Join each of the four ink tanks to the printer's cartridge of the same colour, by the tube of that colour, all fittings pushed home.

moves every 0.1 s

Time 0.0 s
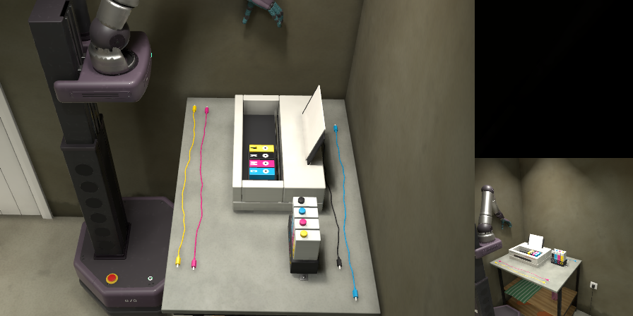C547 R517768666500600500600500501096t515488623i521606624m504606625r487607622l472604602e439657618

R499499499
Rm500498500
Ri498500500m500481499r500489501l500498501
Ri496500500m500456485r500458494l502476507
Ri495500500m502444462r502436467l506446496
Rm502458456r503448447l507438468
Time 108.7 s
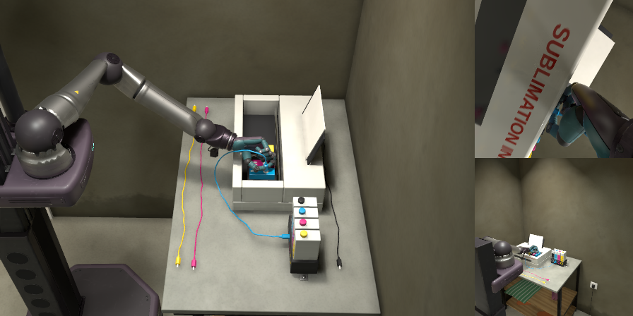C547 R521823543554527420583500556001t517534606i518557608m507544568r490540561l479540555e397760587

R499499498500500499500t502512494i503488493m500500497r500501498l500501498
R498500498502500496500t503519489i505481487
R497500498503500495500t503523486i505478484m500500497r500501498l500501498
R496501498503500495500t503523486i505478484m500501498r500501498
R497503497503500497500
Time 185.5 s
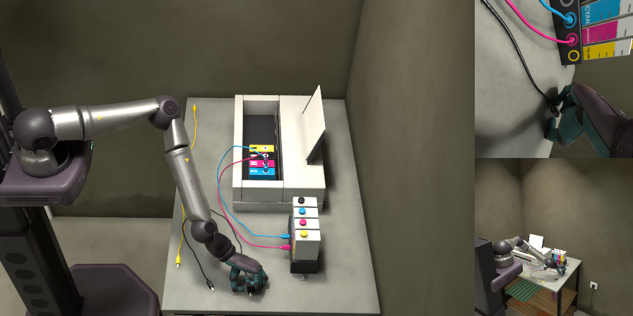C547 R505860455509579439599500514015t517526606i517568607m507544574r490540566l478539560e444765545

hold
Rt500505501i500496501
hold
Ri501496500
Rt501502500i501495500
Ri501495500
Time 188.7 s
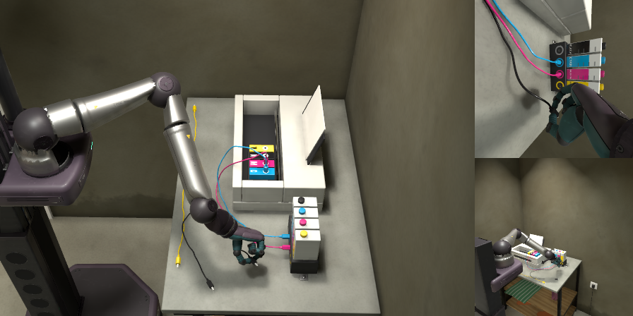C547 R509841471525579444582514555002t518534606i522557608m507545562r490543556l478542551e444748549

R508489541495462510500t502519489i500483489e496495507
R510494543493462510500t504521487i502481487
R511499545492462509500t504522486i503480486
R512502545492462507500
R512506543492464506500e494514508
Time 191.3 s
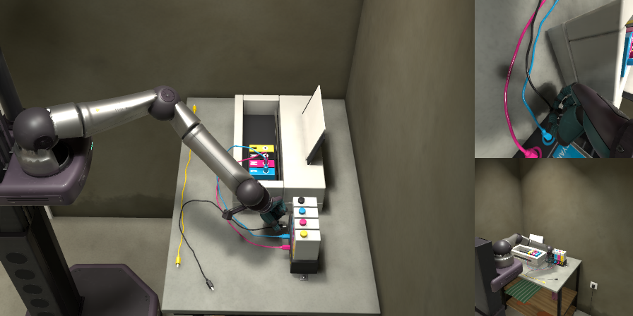C547 R530853507554577466499540591003t518534606i520557608m507546562r490544555l478542550e443760548

R504497499
R504497499
R503498499
R502499499
hold
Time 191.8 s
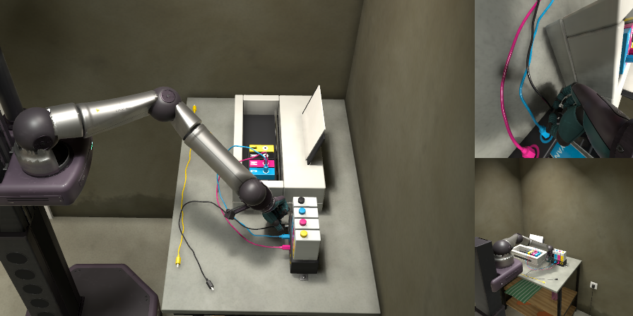C547 R531852507554577466499540591003t518534606i520557608m507546562r490544555l478542550e444760547

R501499499
R501499499
R502499499
R502499499
hold
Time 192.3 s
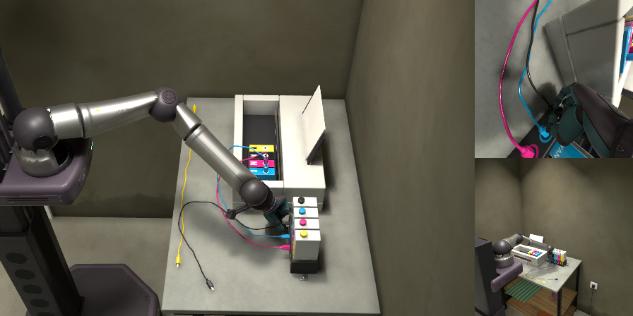C547 R532852507554577466499540591003t518534606i520557607m507546562r490544555l478542550e444760546

R501499499t501513493i501489494m500499501r500499501l500500501
Rt502515491i502487492
Rt502517490i502485491
Rt502519488i504483490
Rt502521487i504482489
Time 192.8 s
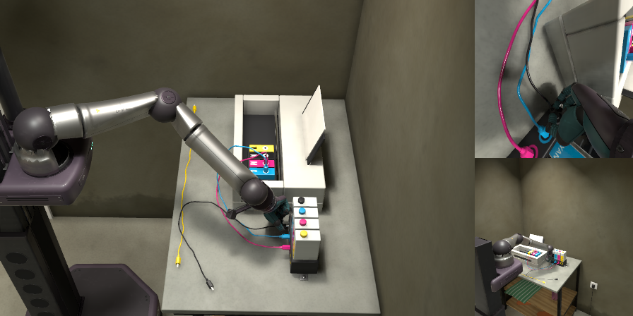C547 R532852507554577467499540591002t519534606i518558607m507545563r490543556l478542551e444760546

R500498498500500499500t501517490i503485491
R501498498500500498500t501513493i503488494
R501498499500499495500t500510494i501490495
R500498500500498493500t500508495i499493496
R499499502500497492500t500507496i496494497
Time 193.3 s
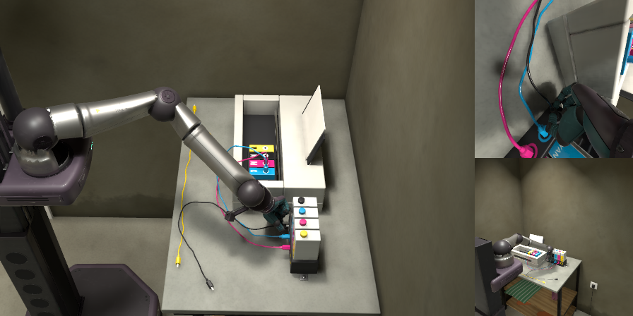C547 R533852507559574467500541591002t519534606i519558608m507545563r490543556l478542551e444760547

R500498500500497490500t500506497i500495498
R500497500500496489500t500505497e496505506
R500497499500496488500t499505498
R500497499500497491500t499504498i501496498
hold
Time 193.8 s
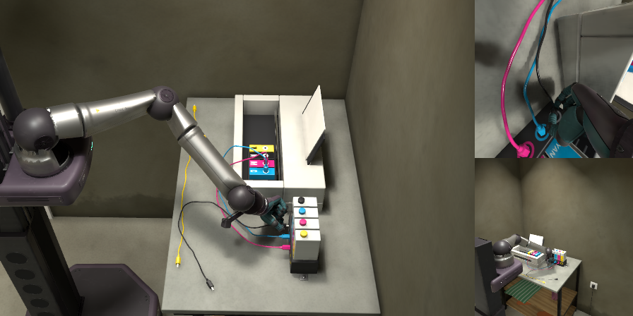C547 R533851508571564471501541591003t519534606i518558608m507545563r490543556l478542551e442761550

hold
R500499499500500499500
Rm500500501
Rt499503499
Rt499504498r500500501l501499501
R501499499t500511495i502489494m500499502r500499502l501499502
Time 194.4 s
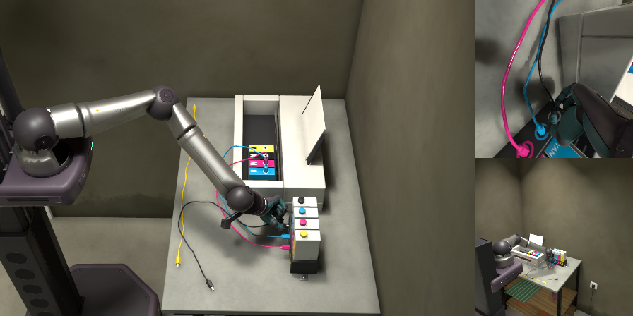C547 R533851508572563471501541591003t518534606i519558608m507545563r490543556l478542551e442761550

Rt502519489i504482488
R502498499t503523485i505478484m500500501
R504496499m500501499r500501499l500501499
R505495497t502524485i505477484m500501498
R505496495r500501498
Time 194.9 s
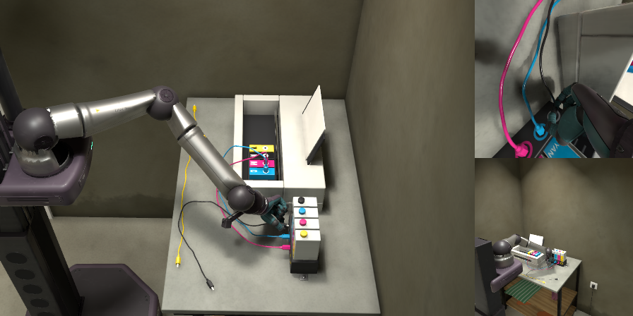C547 R534851508572563471501541591002t521535606i518558608m507545564r490543557l478542552e442761550

R505497494
R506499493
R506501494
R507502495
R507501497
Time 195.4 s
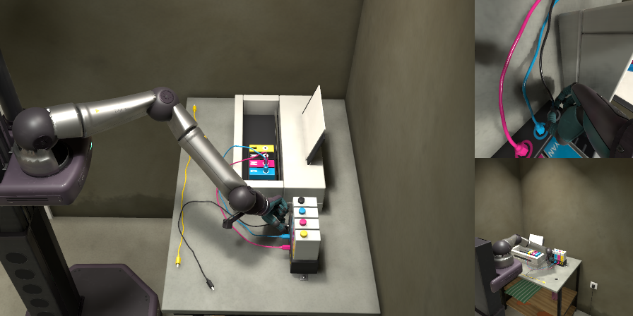C547 R534851508572563471501541591001t521536606i519559608m507545563r490543556l478542551e443762548

R507499499
R507497499
R507495499
R507494497
R506494496
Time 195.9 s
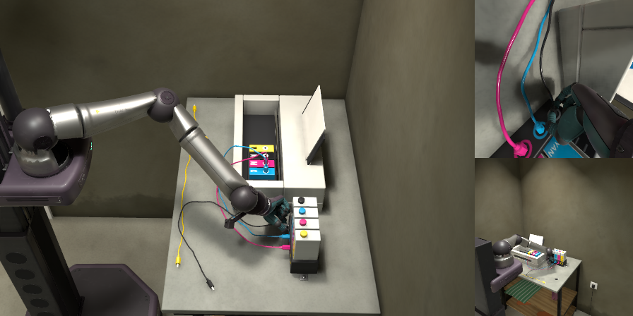C547 R536851508571564471501541591001t521536606i519559608m507545563r490543556l478542551e443762548

R505495495
R505497494
R505498495
R505499496
hold
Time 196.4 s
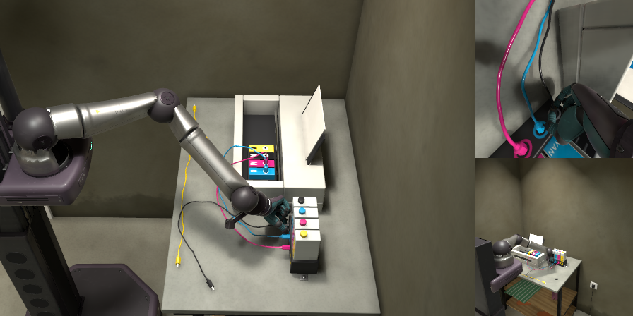C547 R536851507572564471501541591001t521536606i519559608m507545563r490543556l478542551e443762547

R505498497
R505497497
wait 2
R501498498t500516490i503483490
R498499498t500504498i501495498
R497499498t500498500i500501500
Rt501496501i500504500
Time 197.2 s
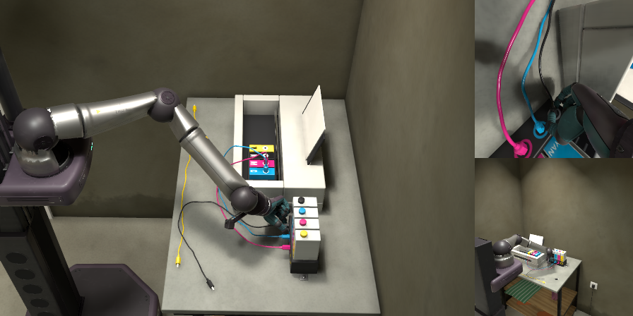C547 R536851507572563471501541591001t521536606i519559608m507545563r490543556l478542551e443762548

Rt500493500i499507500m500500501r500499501l500500501
Rt498492501i499508500m500499505r500498503l501498503
Rt497495501i499505500m500498507r500497504l501497504
R499499500t497498500i499501500m500498508r500498506l500499504
Rt498500499m499500506l500500503
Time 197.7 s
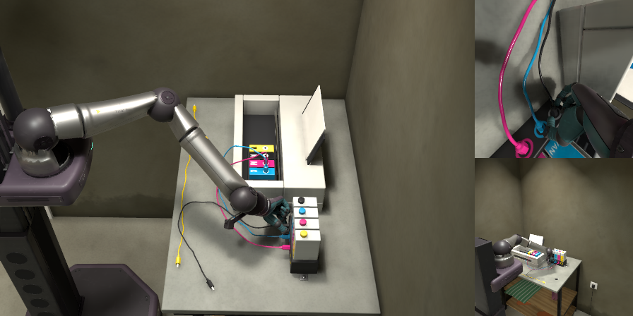C547 R535851507572563470502541591013t519527608i518568608m507543569r490541560l479539555e443761548

Rr500500504l500500503
Rm500501502
Rt499500500r500500502l500500502
Ri500500499r500500502
Rt499499500i500501499l501500501
R498496499t500499500
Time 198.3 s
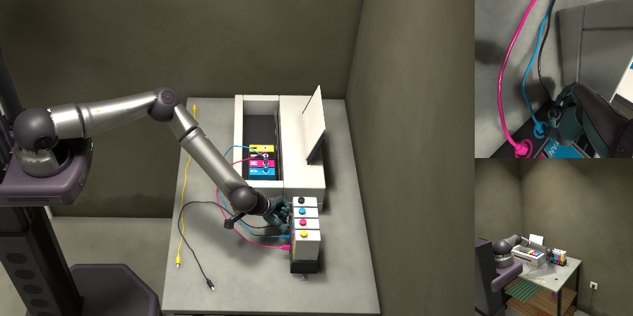C547 R535851507572563471502541591014t517527606i517567607m507544574r490540566l479540559e443761548

R497492499
R494485499501502501500
R491479498502504503500e497488508
R485472496504510506500
R480468493505516509500
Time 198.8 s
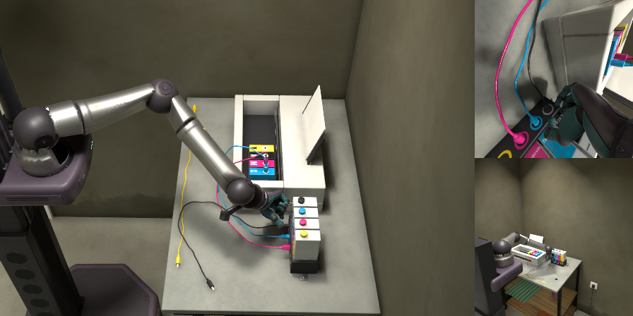C547 R531843506566567467507538592014t517527606i517568607m507544574r490540566l479539559e442756551

R476468490508523513500
R474469488510528516500
R475474484512531517500
R477480482514531516500e504475493
R480489479516531515500e507482487
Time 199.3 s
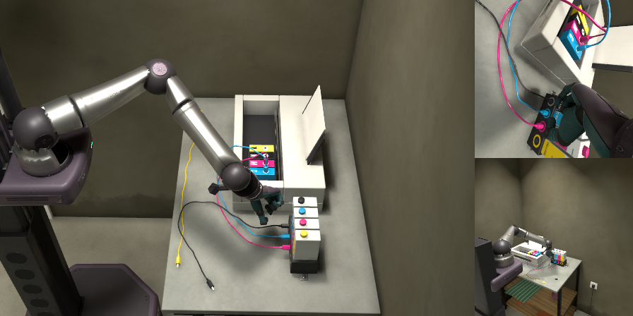C547 R519832500531586460539527588014t517527606i517568607m507544574r490540566l479539559e441741553

R483495478517532513500
R485499477518532512500
R486501477518532512500
R486502476519531511500
R486502475519531508500
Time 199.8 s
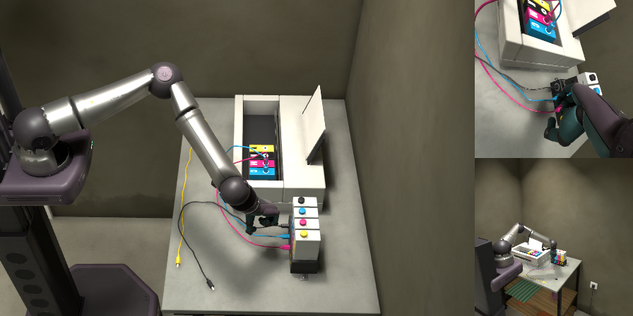C547 R512833491498598479574516565014t517527606i517568607m507544574r490540566l479539559e447735543

R485503475520531505500e512496470
R484503475521531503500
R483503475522531501500
R482503475522531500500
R482504476520532499500
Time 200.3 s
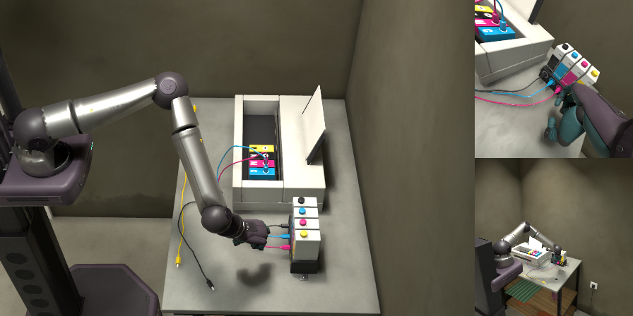C547 R504834481493599515597503525014t517527606i517568607m507544574r490540566l479539559e452732528

R482504478518533498500e505495476
R482505483514534498500e502495488
R481506487510535499500e499494499
R481507493505536499500
R481508496502537500500
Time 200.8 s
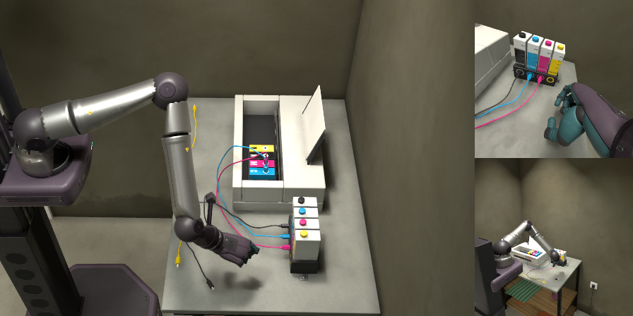C547 R497837475510594532596500471014t517527606i517568607m507544574r490540566l479539559e452728524

R481507498500537500500e491493528
R482508499499538501500e489496534
R482508500499538501500
R482508500499538501500
R482508500499538501500
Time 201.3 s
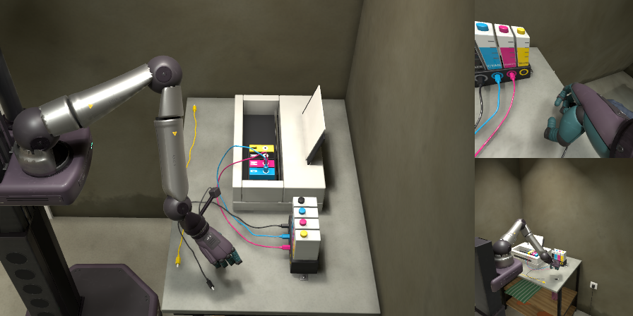C547 R490841474525594521563501422014t517526606i517568607m507544574r490540566l479539559e448726537

R483507500499538501500
R484507500499538501500
R484508500499538501500
R484508500499538501500
R484508500499538501500
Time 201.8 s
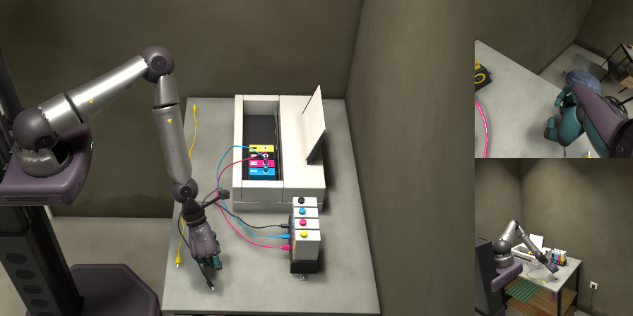C547 R483844474532595503508500400014t517526606i517568607m507544574r490540566l479539559e441729551

R486507500500538501500
R486508500500538501500e495515511
R486507500500538501500e499513504
R486507499500538501500e504514497
R486507499501538501500e507515493
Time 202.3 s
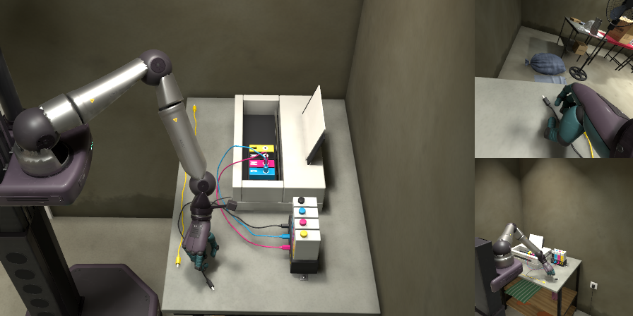C547 R476848473527595485450500413014t517526606i517568607m507544574r490540566l479539559e438735557

R486507499501537501500e510513488
R487507498501534501500
R490506498501529501500
R492504498500521501500
R495503499500514501500
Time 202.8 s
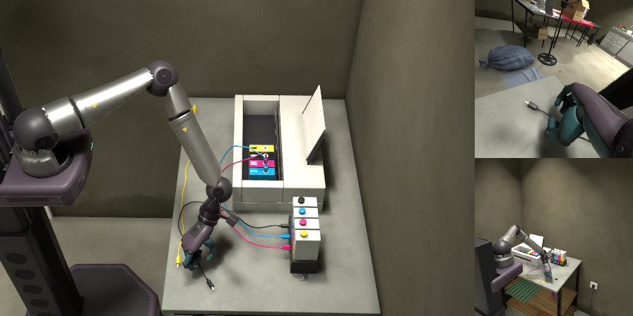C547 R471851473516595475417500445014t517526606i517568607m507544574r490540566l479539559e443740551

R497501499
R498500499501503500500
hold
R499500499
hold
hold
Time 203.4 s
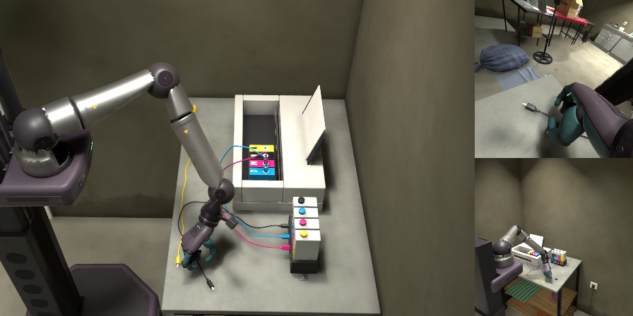C547 R470851473515596475414500448014t517526606i517568607m507544574r490540566l479539559e444741549

hold
R501501495
R503504491500501500500
R508509483
R511513478
R512517477
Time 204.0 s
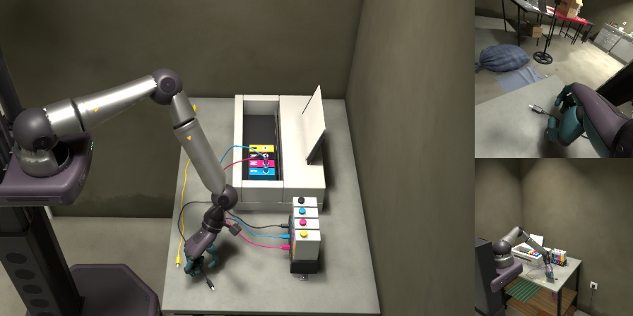C547 R473854468515596475414500449014t517526606i517568607m507544574r490540566l479539559e446744545

R510518480
R506516486
R502513492
R500509497
R499505499
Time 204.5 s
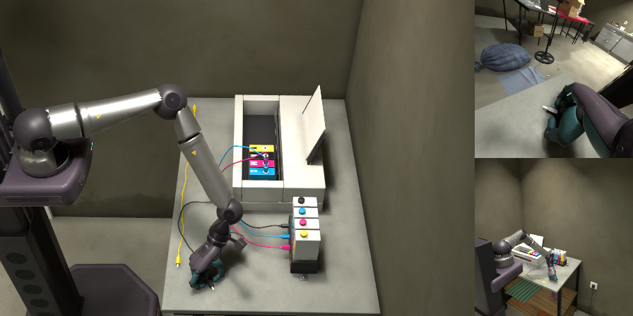C547 R476861462515596475414500449014t517526606i517568607m507544574r490540566l479539559e449751539

R499502500
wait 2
R499501499t500504501i501496501
hold
Ri500495500
Rt500503500i500495500
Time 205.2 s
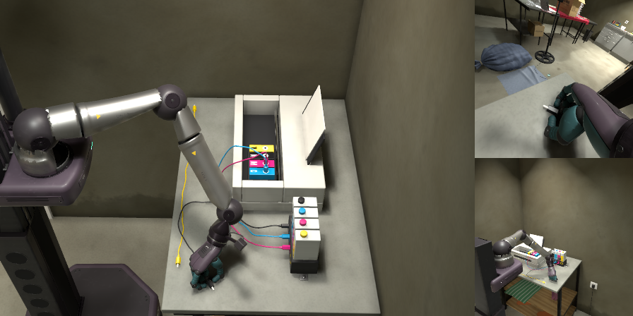C547 R476861462515596475414500449009t518530606i518564608m507544574r490540566l479539559e449751539

Ri500495500
Rt499498500i500495500
Rt499496500i500495500
Ri500495500
Ri501495500
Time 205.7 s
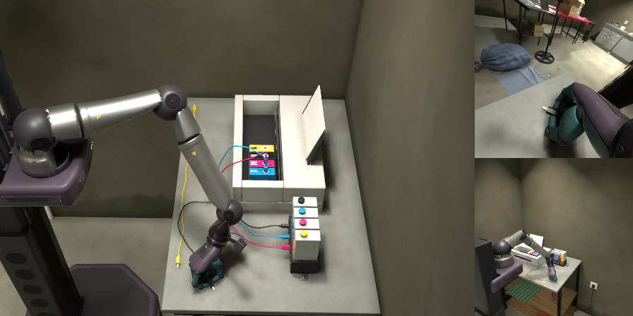C547 R476861462515596475414500449007t518529606i518557608m507544574r490540566l479539559e449751539

Ri501495501
Ri501496500
Rt500501500i500500499
Rt500504499i500499498m500500498r500500498l500500499
Rt500507498i500497497m500500497r500500497l500500497
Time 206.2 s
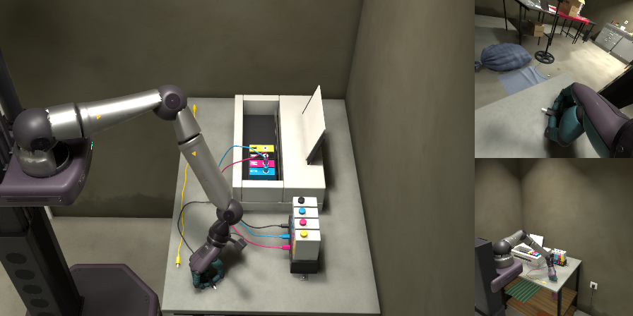C547 R476861462515596475414500449005t517529605i519554607m507544574r490540566l479539559e449751539

Rt501505499m500500497
Rt500504499i501494498m500500497r500500497
Rm500500497r500500497l501501498
Rm500500497l501501498
Rm500500497r500500497l500501498
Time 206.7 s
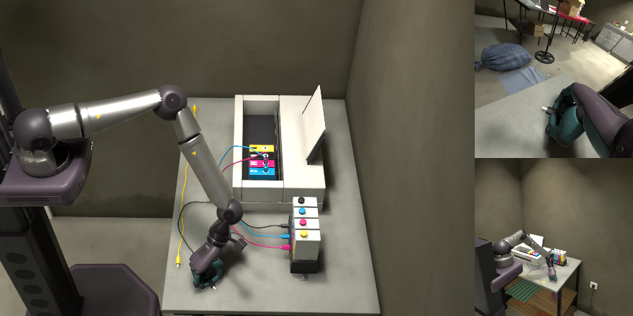C547 R476861462515596475414500449002t518532606i519555608m507544569r490540561l479540555e449751539

hold
Rt500509495i502488493m500500497r500501498l500500498
R499500499t501516491i504482487l500501498
R499496499t502519488i505479484m500501498r499501498
R499492499t502519488i504477483m500501498l500501498
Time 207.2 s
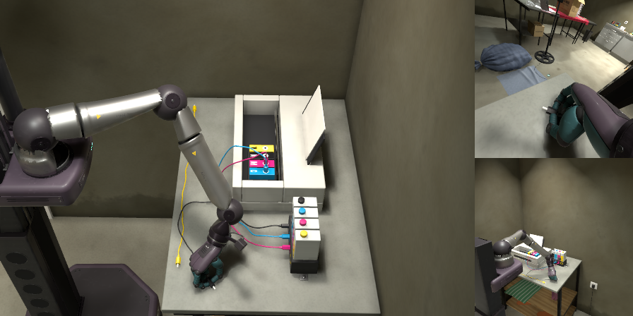C547 R476861462515596475414500449001t518534606i519555608m507545565r490541558l478542552e449751539

R498484501500499500500t502516491i504480487m500501498r499501498
R498476503501498501500t501511494i503484491m500500497r500501498l500501498
R497469508502493502500t501507496i503486493m500500498
R496464515504486505500i503486492r500501499
R494464524506478507500r500502499
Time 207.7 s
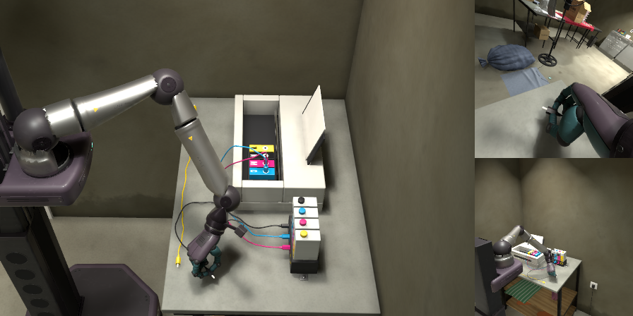C547 R475849466514597480421499439002t518534607i518555609m507545562r490542556l478543550e447741543

R493466532508471509500t501510494i504484489m500500501r500501500l500499500
R491469537509466511500t501512492i504482487
R491470540509464513500t501515491i504480485l500499501
R492470540508464514500t502517490i505479484
R492471541506464514500t502519488i505477482
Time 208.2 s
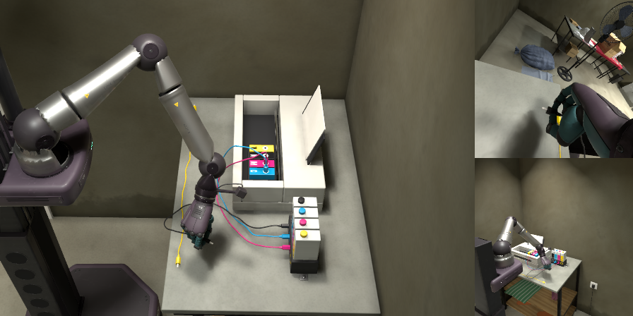C547 R471835484501600498463498407001t518534606i519555609m507545563r490543556l478542551e437720553

R492471541504464515500i505476481
R492471542502464515500
R494472543501464516500i505477482
R495473544499464516500
R499475547497464515500t502518489i505479484
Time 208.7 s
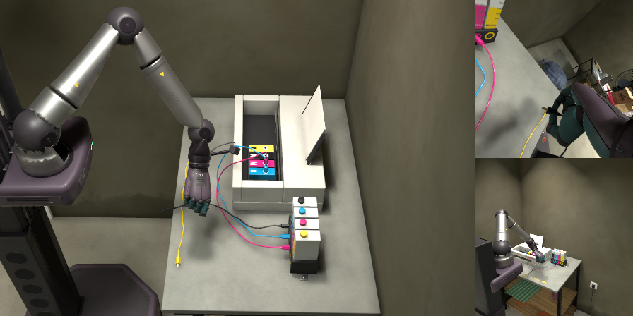C547 R468822504478597494520498402001t518534606i519555609m507545563r490543556l478542551e422705561

R503477550496465514500t502514492i504482487m500500499r500501499l500501499
R506479553494465514500t501509495i503485491
R508481555492464514500t501507495i503486491
R509482556491464513500l501500500
R509482556490464511500m500500501
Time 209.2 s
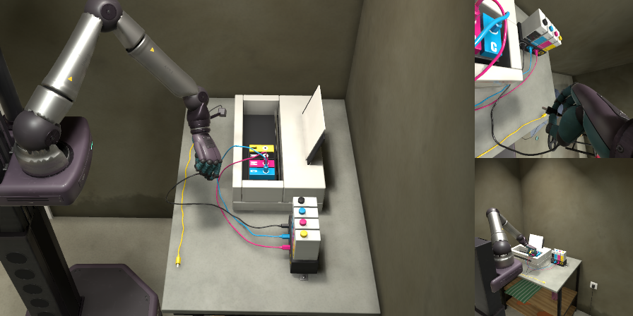C547 R471812528469589467570498428002t518533607i519555609m507545562r490544555l478543550e408700569

R508482556489464510500
R507482556487464508500t500509495i503485490r500500501
R509484555486464507500t500508495i503486490
R513487553486464505500
R522493549485464503500
